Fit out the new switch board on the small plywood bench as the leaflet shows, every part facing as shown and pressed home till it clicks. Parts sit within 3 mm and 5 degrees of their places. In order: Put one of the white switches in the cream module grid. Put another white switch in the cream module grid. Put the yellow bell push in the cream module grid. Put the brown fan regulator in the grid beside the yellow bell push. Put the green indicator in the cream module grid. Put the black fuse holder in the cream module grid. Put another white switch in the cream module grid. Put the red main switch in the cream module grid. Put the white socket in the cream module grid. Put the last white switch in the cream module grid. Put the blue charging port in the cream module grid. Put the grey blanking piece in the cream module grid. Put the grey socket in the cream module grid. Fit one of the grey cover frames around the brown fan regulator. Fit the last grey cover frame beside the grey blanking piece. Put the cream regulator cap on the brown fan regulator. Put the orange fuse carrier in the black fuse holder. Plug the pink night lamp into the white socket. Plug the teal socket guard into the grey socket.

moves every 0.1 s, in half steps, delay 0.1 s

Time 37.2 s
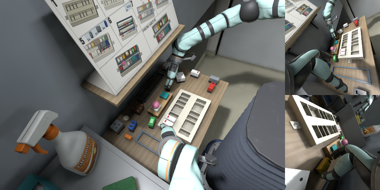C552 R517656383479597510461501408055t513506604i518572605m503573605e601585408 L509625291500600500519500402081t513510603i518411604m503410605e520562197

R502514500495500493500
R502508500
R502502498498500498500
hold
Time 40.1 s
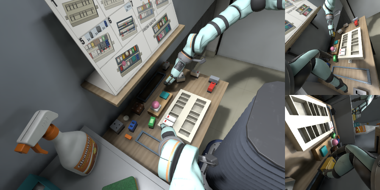C552 R518644377463589527442500419040t513512604i517564605m503565605e608579415 L509625291500600500519500402081t513510603i518411604m503410605e520562197

R496496451472554485500
R499496449473556483500
R499496449475556483500
R499496449480558486500
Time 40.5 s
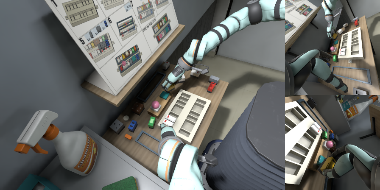C552 R517644366484597518414495450040t513512604i517564605m503565605e607589409 L509625291500600500519500402081t513510603i518411604m503410605e520562197

R499496447482560489500t500522495
R501496445485560491500
R502498443489560494500
R500498443489562494500
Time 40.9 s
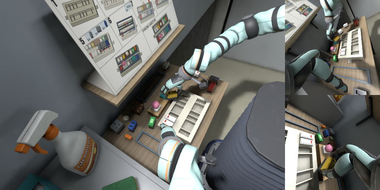C552 R517644354498600509400499493040t512513604i517564605m503565605e602599399 L509625291500600500519500402081t513510603i518411604m503410605e520562197

R501498445491560494500
R503498450493554495500
R502498454493550495500e474524428
R503498462495540495500
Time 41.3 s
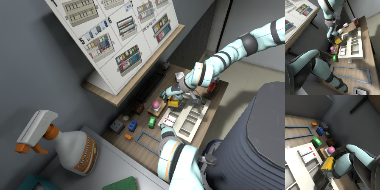C552 R517644342505600500407504536040t512513604i517564605m503565605e596608382 L509626290500600500519500402081t513510603i518411604m503410605e520562197

R503498472497530495500
R503498484498518498500
R504498490500510498500
R503502496
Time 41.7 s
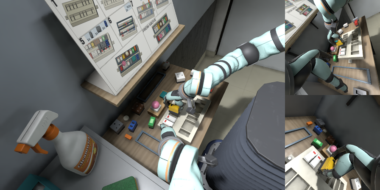C552 R517644337507600497416508554040t512513604i517564605m503565605e593611372 L509625290500600500519500402081t513510603i518411604m503410605e520562198

R502506498
R502504500
hold
hold
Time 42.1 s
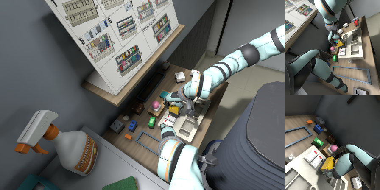C552 R517645336508600497417508554040t512513604i517564605m503565605e593611370 L509625291500600500519500402081t513510603i518411604m503410605e520562198

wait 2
R502500500498500502500
R502504502
R502508502498500502500
R502508500495500503500
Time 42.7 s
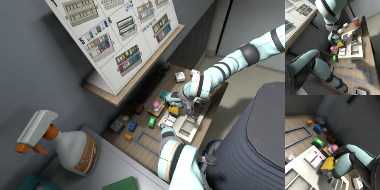C552 R517646336507600496417508554040t512513604i517564605m503565605e593611371 L509625291500600500519500402081t513510603i518411604m503410605e520562198

R502508500
R502508500
R502508500
R502508500
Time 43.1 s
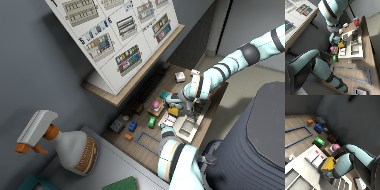C552 R517649336506600494416508554040t512513604i517564605m503565605e594612372 L509625291500600500519500402081t513510603i518411604m503410605e520562198

R502508500
R502506500t502521495
R502504502
R501502508
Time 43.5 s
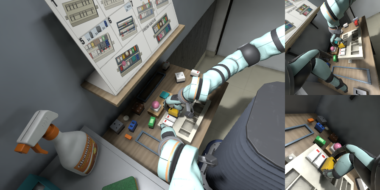C552 R517651336506600494416508554040t512512604i517564605m503565605e594612371 L509625291500600500519500402081t513510603i518411604m503410605e520562198

R501500508504500499500
R502502500516502499500
R501504492524502500500
R500504490522500500500
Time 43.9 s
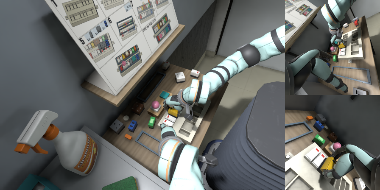C552 R517652337507600502417505555040t512512604i517564605m503564605e593612370 L509625291500600500519500402081t513510603i518411604m503410605e520562198

R502504490514500498500e487492481
R503502494508500499500
hold
hold
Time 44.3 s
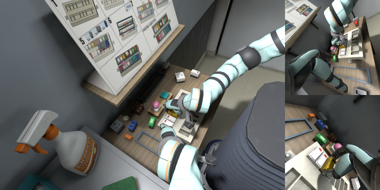C552 R517653336507599512417499556040t512512604i517564605m503564605e591611366 L508625291500600500519500402081t513510603i518411604m503410605e520562198

hold
R502502498t503535490i500479495m501489497
R502506498t505543483i500473491m501485495
R504510501t505543483i500472491
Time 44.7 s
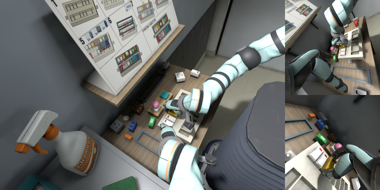C552 R516654335507599512417499555039t512513604i517564605m503564605e591611366 L509625291500600500519500402081t513510603i518411604m503410605e520562198

R504512503t505544482i499471490m500483495
R502512502
R502510500
R504512501
